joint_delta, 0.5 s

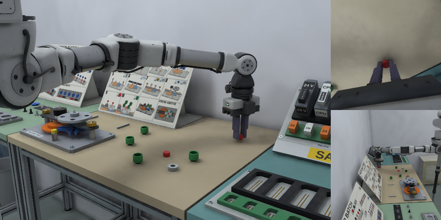R joints -16 94 102 61 81 82 68, 877 -157 23, 0 0 -100, 93 -37 0, 19. Torso joints 597. Base. Camera -24 -594 368, 75 61 -26, 63 -78 -2

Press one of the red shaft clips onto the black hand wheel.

R323551479704487504477491 B500500500
